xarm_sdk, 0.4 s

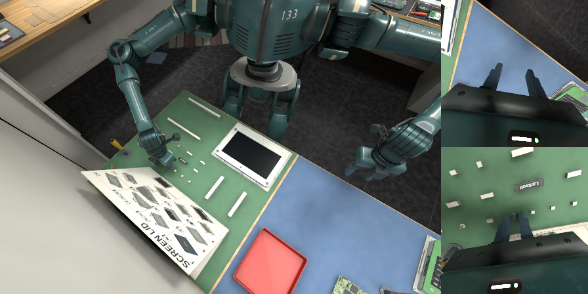R 482 -267 23, 0 0 -100, 31 95 0, 19. L 366 400 173, 0 0 -100, -4 100 0, 50. Base. Camera 719 87 802, -43 -19 -88, -33 94 -4
right.set_servo_cartesian([481.7, -267.4, 23.4, -180.0, -0.1, 162.2])
right.set_gripper_position(150)
left.set_servo_cartesian([366.1, 399.9, 172.5, 179.9, 0.2, -177.8])
left.set_gripper_position(388)
base.move(0.0, 0.0, 0.0)

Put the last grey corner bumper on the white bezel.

right.set_gripper_position(3)
base.move(-0.1, 0.0, 0.0)
